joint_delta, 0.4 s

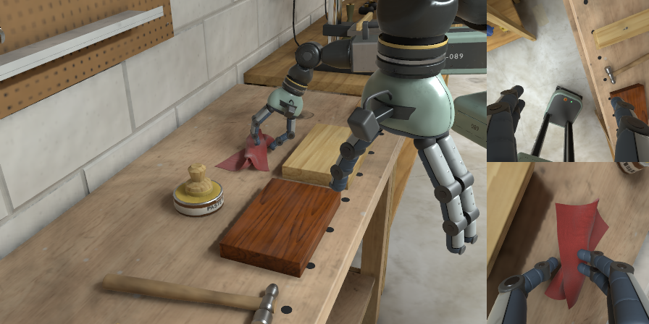R joints 38 86 64 12 -61 -27, 540 -496 40, 45 -12 -89, 86 -22 46, 28, tips 0 -23 145, 12 22 147, -12 22 147. L joints 6 113 267 0 -113 106, 680 234 316, 0 0 -100, 37 -93 0, 126, tips 0 75 145, 12 -74 147, -12 -74 147. Torso joints 664. Camera 969 612 615, -28 -84 -47, -94 34 -5

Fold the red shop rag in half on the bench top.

R500487501503514496499t500500500i500500500m500500500
